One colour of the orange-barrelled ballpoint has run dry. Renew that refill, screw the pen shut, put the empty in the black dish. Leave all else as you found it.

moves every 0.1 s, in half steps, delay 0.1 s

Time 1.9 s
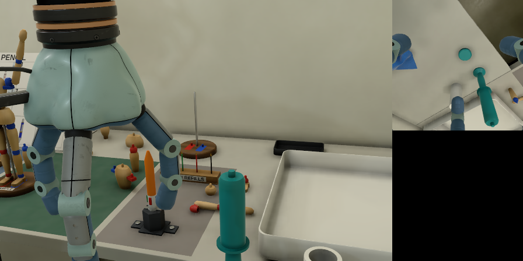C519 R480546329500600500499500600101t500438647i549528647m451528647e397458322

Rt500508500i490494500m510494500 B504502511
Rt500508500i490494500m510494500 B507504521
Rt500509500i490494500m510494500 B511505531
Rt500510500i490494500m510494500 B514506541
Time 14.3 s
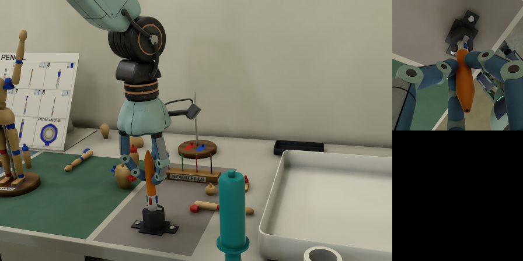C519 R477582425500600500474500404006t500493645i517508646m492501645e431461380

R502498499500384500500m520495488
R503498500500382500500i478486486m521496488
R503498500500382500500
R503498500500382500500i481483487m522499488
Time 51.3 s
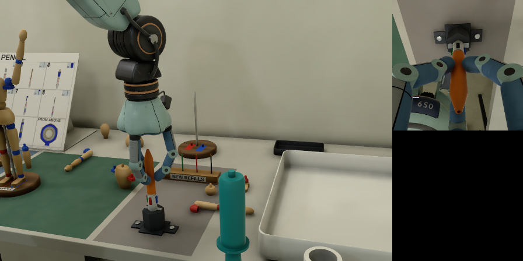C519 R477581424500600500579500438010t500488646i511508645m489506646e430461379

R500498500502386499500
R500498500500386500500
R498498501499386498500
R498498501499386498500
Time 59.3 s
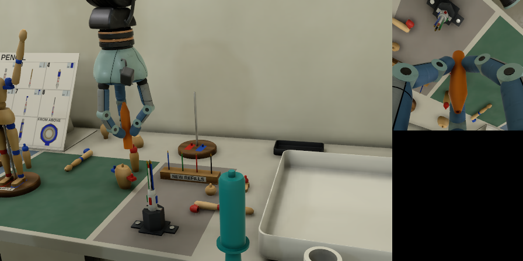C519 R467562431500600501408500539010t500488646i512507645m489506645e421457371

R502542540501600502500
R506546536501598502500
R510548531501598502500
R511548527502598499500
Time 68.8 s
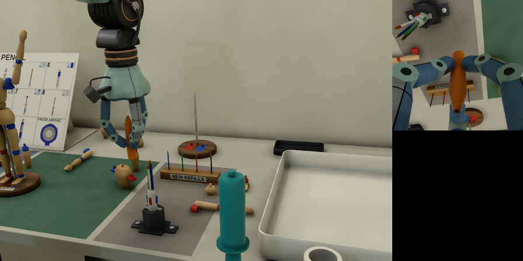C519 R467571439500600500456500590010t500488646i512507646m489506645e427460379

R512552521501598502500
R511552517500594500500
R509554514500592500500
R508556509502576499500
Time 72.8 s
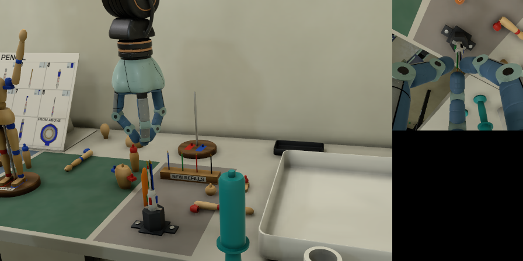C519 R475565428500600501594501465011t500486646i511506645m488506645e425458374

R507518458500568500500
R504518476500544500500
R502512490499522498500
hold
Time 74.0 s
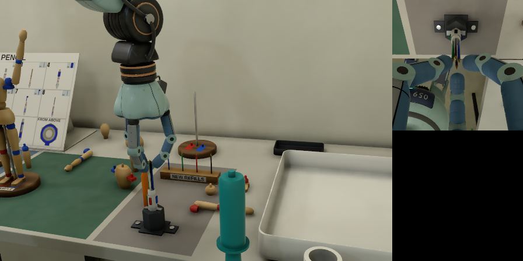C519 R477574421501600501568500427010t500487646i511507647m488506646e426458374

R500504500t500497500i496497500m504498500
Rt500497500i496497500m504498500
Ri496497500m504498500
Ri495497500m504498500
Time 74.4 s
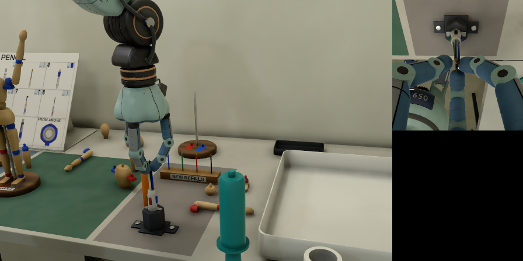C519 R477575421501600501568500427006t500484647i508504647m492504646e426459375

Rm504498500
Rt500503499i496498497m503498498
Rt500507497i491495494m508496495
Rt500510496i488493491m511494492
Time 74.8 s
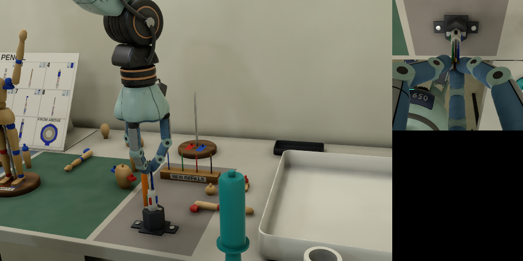C519 R477575421501600501568500427003t500485646i506503647m493503647e426459374

Ri489494493
Rt500505499i494497497m506498497
R499492498t500504498
R499482496
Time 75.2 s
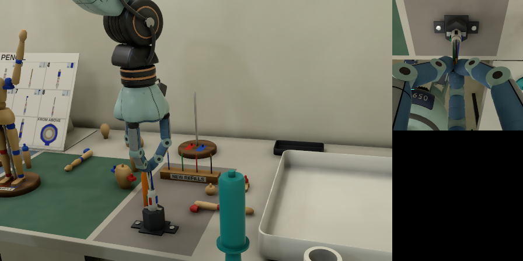C519 R477574421501600501568500427000t500487646i504501646m495502645e426458374

R499476493t500505498i493497496
R498478491
R498486494
hold
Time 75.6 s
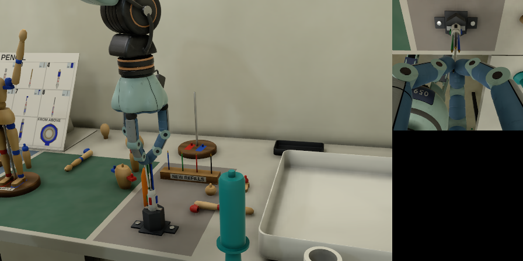C519 R476570419501600501568500427000t500488646i504502646m495502645e423457372

hold
hold
R499482496m507497496
R497464490
R496450488
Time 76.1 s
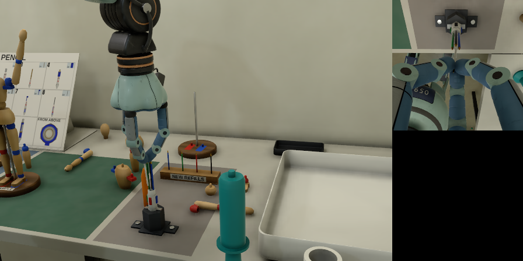C519 R476568419501600501568500427000t500488646i504502646m495502646e422457371

R499448486
R517460476500498500500
R540478473502496499500
R575494485505492496500
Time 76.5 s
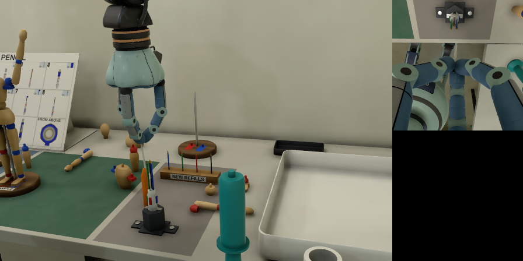C519 R477558415501600501569500427000t500488646i504502646m495502646e417456366

R606506504506486492500
R610516537507484489500i492496496
R601522570508482488500t500506497i491495495m508496495
R586524593510482487500t500507497i490495494m509495495
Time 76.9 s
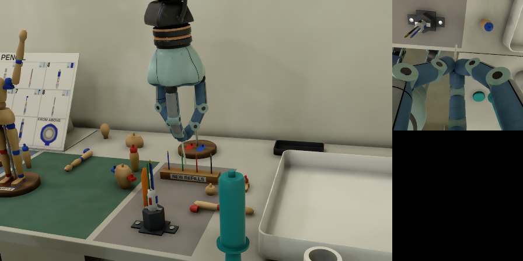C519 R497559417505600506575500433000t500488646i504502646m495502646e427458373

R576526603509482485500t500507496i490495493m510495494
R570526608509480485500i489494493
R567526611509480485500
R565524612510482484500t500507497
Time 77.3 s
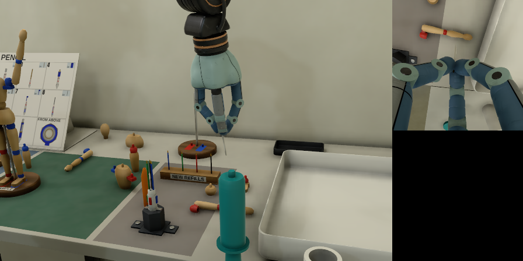C519 R516564440513598514584496446000t500488646i503501646m495502646e445469387

R565524612510482484500
R566522609507482484500
R567522608507482484500
R571520607509482482500
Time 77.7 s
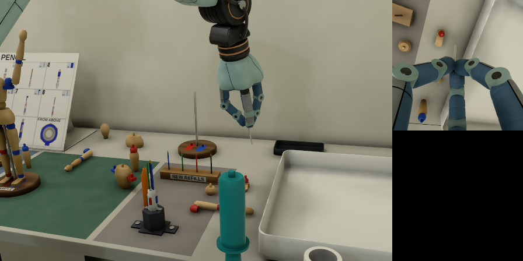C519 R531569464521595521590489457000t500488646i503501646m495502646e457482400

R574518600509482482500
R568514587507482484500
R556508568506484485500
R539504545506488488500
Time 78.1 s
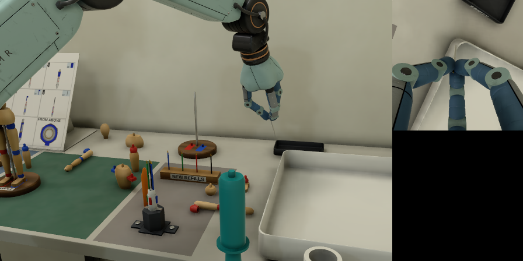C519 R545572482528592527593482467000t500488646i503501646m495502646e465496407

R523502528505494491500
R511500514t500506497i491496495m509496495
R502500506500498497500t500505498i493497496m507497496
hold
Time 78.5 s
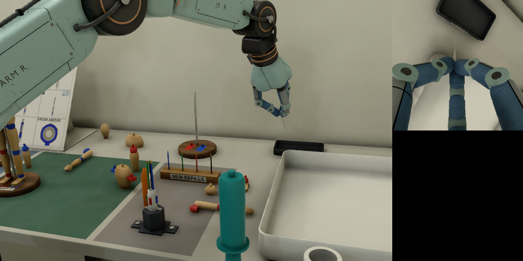C519 R551573489532589531593477472000t500488646i503501646m495502646e468504411

R500500500
hold
B509497500
B523491500
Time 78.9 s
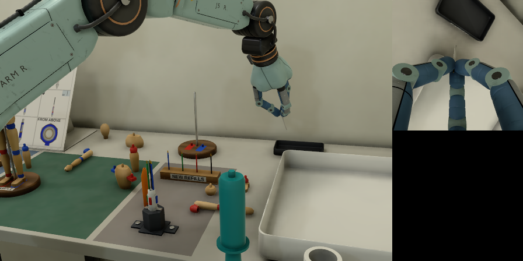C519 R551573489532589531593476473000t500488646i504502646m495502646e468504411

B537486500
R507508505 B542484500
B539485500
B526490500
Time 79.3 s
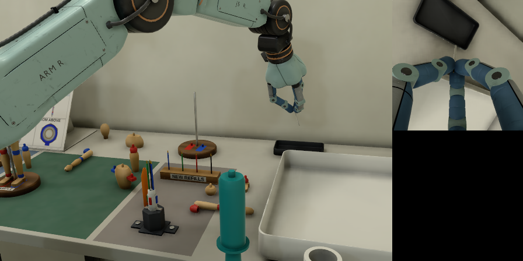C519 R563573498532589531593476472000t500488646i504502646m495502646e480503419

B511496500
hold
hold
hold
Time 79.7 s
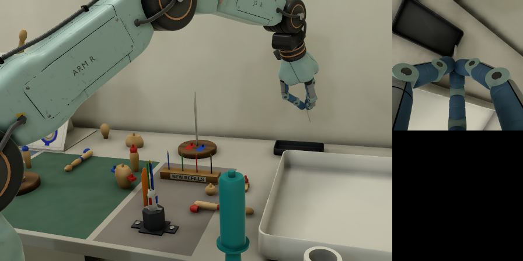C519 R569573502532589531593476472000t500488646i504502646m495502646e486504424

hold
hold
hold
R506518508500504500500
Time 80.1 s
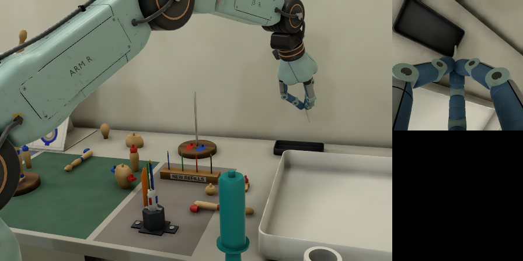C519 R569572502532589531593476472000t500488646i504502646m495502646e486504423

R515540516500510500500
R520572522500512500500
R520590522502512499500
R514582514i492496495m508496496
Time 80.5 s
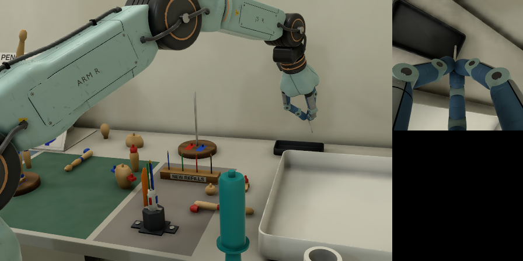C519 R572584505534589529591476466000t500488646i504502646m495502646e488512427

R504556505t500506497i491495494m509496495
R491534505t500505497i492496495m508496495
R482522510i493496496m507497496
R476518515t500505498
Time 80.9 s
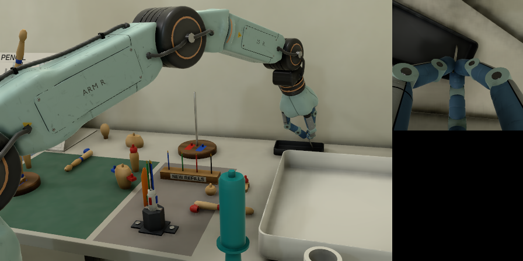C519 R572595507535589529590476464000t500488646i503502646m495502646e490520429

R473518517
R475524520
R481526518
R489520512
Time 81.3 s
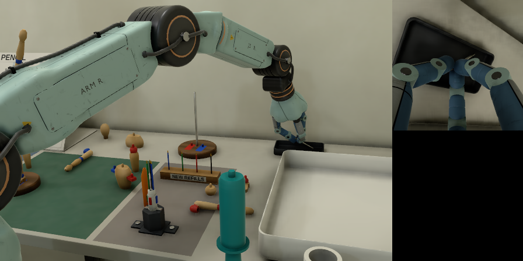C519 R566599511535589529590476464000t500487647i503501646m495502646e488519431

R494514508
R497508505t500507496
Rt500505497i495497497m506497497
R501500502500502500500t500501500i498500499m503499499
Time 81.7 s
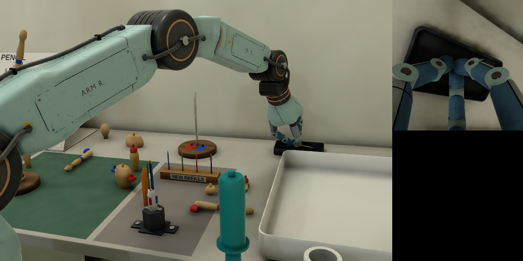C519 R565602512535589529590476464000t500487647i503501646m494502646e487521433

Rt500498501i501501500m499500500
Rt500496500i503503500m498501499
Rt500495500i504503500m496502500
R500500497500498500500m497502500
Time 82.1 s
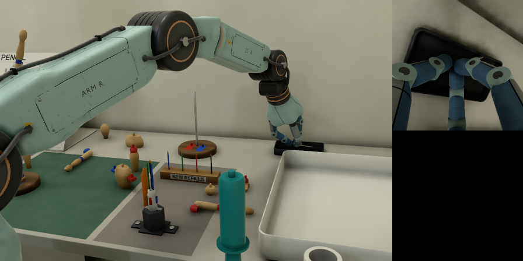C519 R565602512536589529590476463004t500484647i505502646m492503646e487522433

Rt500501500i506504501m496503501
R500500500t500504499m497503500
Ri505503500
R500498500t500500499i504503500m497503500
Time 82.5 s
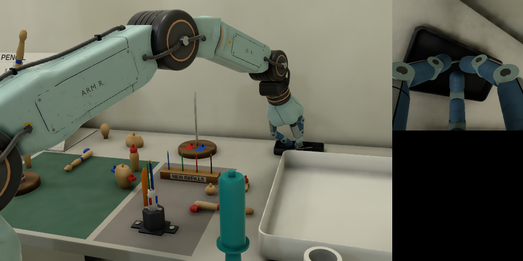C519 R565602512535589529590476464011t500484647i511506646m488506646e487521433

R500482500t500499500i503502500
R499462498
R489440496498500501500
R474426487494496502500
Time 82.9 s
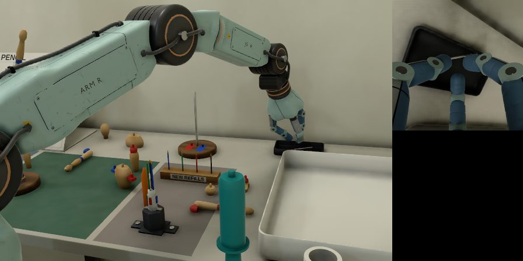C519 R565596512535589529590476464016t500483647i514508646m486508646e486519432

R448426470491490505500
R421434456488486507500
R405452446484484508500
R395466444480480511500
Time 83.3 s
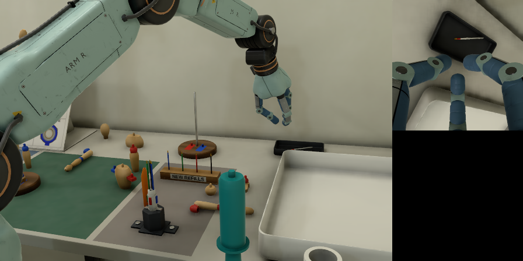C519 R552581505530592525593477473016t500483647i514508646m486508647e480501427

R394480442480478514500
R392488441480478514500
R391496439480478514500
R391502439481478515500
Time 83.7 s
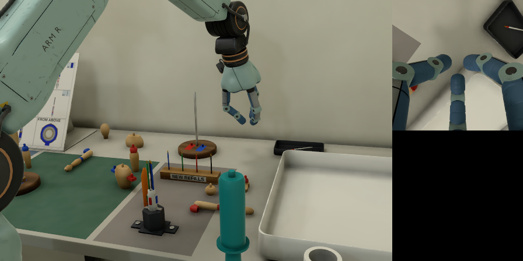C519 R528577491520597516598481491017t500483647i514508646m486508647e469484420

R394510442483478517500
R399516446484478515500
R412522453484478515500
R431524463486480514500
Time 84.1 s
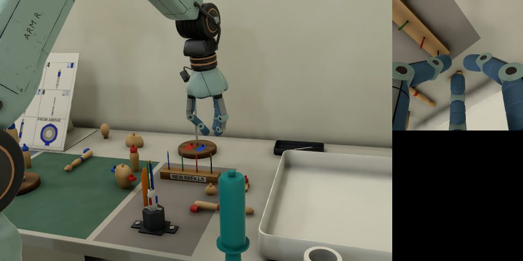C519 R506580479508599507599491509017t500483647i514508646m486508647e460474413

R460526479490484513500
R481522490494490508500
R495514497
R497504500498498501500
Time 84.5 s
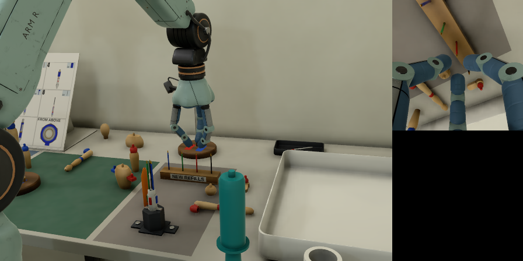C519 R498584474501600501598499519017t500483647i514508646m486508647e458474413

hold
hold
R500514503
R499526506
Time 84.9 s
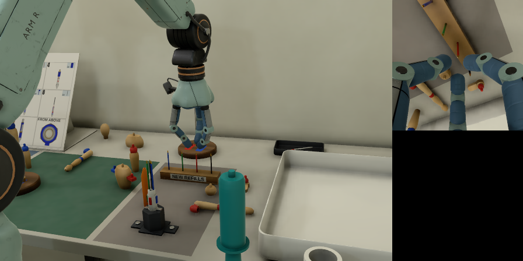C519 R498585474501600501598499520017t500483647i514508646m486508647e458474413

R501530504
R501528502t500505500i496498500m504497500
R500520500
R499512498t500505500i496498500m504497500
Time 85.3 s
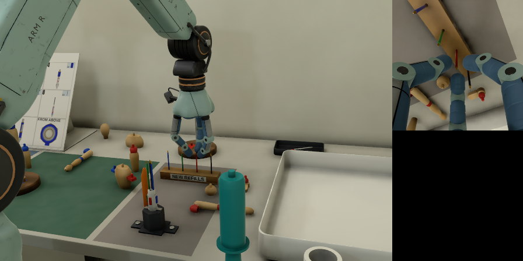C519 R498591475500600501598499520013t500486647i513507647m487507647e460476416

R499506498500502500500t500505500i496497500m505497500
Rt500505500i496497500m505498500
Rt500505500i496497500m505498500
Rt500505500i495497500m505497500
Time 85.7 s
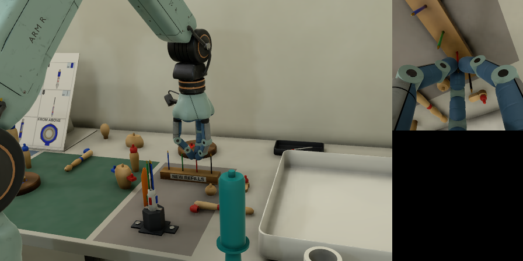C519 R498592475501600501598499519001t500492647i508504647m493504647e461477417

Rt500502499i497499498m503498498
Rt500505497i493496495m507496495
Rt500508495i489494492m511494492
Rt500508495
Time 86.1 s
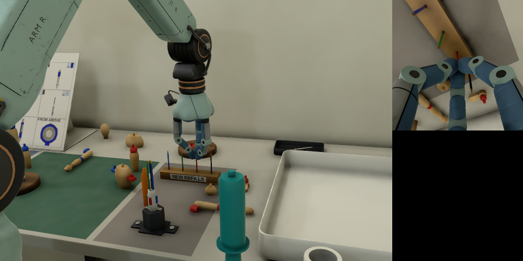C519 R498592475501600501598499519000t500493647i507504647m494504647e460477417

R500498500
R500490500
R500480500
R500472500
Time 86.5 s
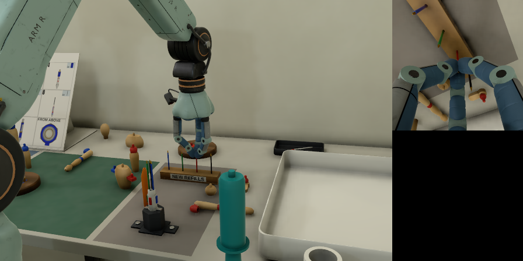C519 R498591475501600501598499519000t500494646i507504646m494503646e460477416

R501468502
R501474502
R500482500
hold
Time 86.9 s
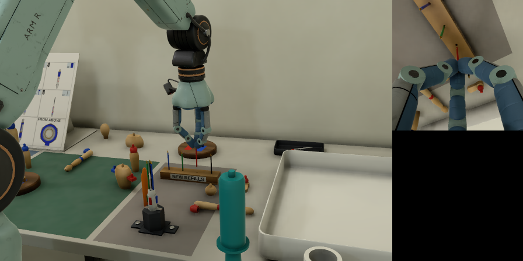C519 R498584475501600501598499519000t500494646i507503646m494503646e459474414

R500498500
hold
hold
R505480496500496500500
R512454493501494502500
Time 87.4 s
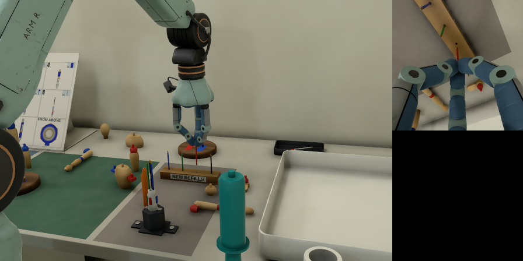C519 R498584475501600501598499519000t500494646i507503646m494503646e459474414

R525424483503486500500
R536400468504476499500
R537388454506468498500
R530388445505464496500
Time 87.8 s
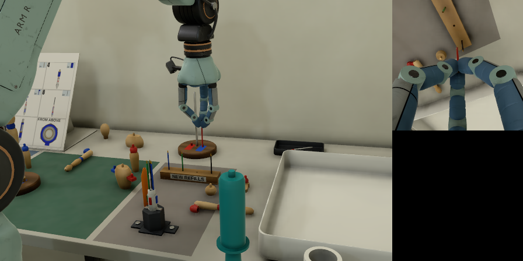C519 R503569471500600503595499530000t500494646i507503646m494503646e456469406

R514394435505462496500
R498398422505460496500
R475412412505460496500
R456426407505460496500
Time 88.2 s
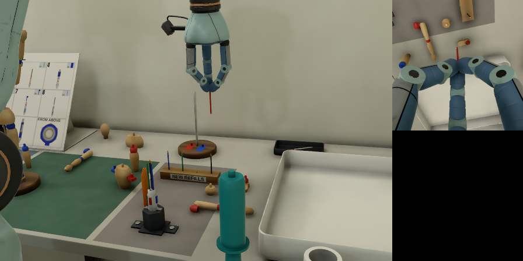C519 R507545457502600508583494555000t500494646i507503646m494503646e448461392

R439446406503460495500i488495493m511495493
R426462403503460495500
R416486403503460495500
R413508403503460495500
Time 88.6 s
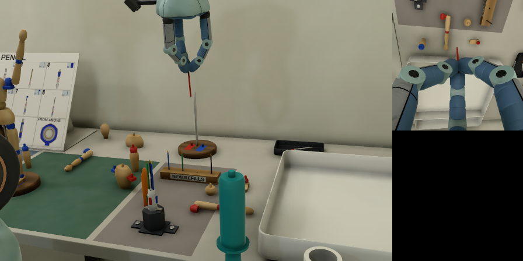C519 R495533437503599513563488577000t500494646i507504646m494503646e428455373

R421538412502462496500
R431566422502464496500
R453588445502472496500
R475598469500482497500
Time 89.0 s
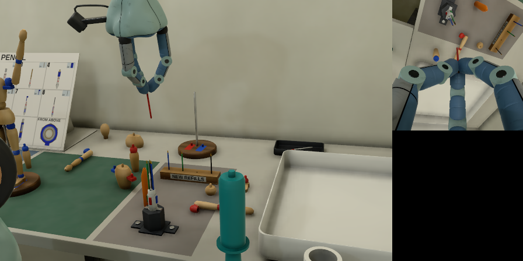C519 R478540418503598518537482591000t500494646i507504646m494503646e406457359

R493598495
R503592513500498500500
R504574517
R504560515
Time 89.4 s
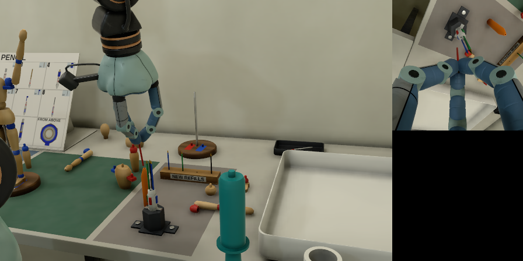C519 R475560415503598519529481594000t500494646i507504646m494503646e410456361

R505536516
R507518518
hold
R501502504
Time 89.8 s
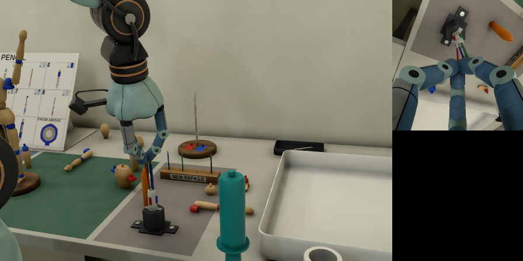C519 R476570419503598518529481594000t500494646i507504646m494503646e419455367

Rm511496494
hold
hold
R497504500
R497508500
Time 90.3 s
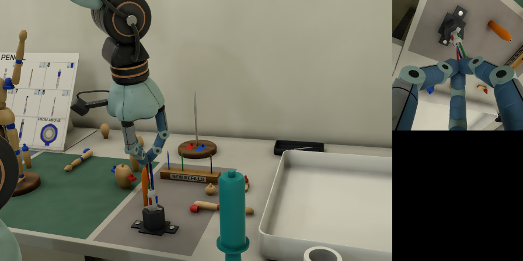C519 R476570419503598519530481594000t500494646i507504646m494504646e420455367

R497510500
R498508501
R500508500
R501508502
